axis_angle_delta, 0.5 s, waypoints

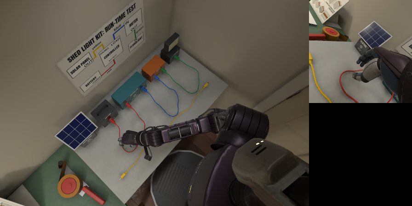R 404 -35 81, 16 17 -97, 96 20 19, 26, tips 13 20 105, 20 58 106, 5 59 106, -9 34 55, -18 33 50. Base. Camera 227 45 1075, 14 -30 -94, -91 -41 0

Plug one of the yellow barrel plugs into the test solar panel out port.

position: -5.1 10.3 -2.1; rotation: 0.63 0.14 -0.76 34.7; gripper: 2.6; thumb: 0.0 0.0 0.0; index: 0.0 0.0 0.0; middle: 0.0 0.0 0.0; ring: 0.0 0.0 -0.1; little: 0.0 0.0 0.0
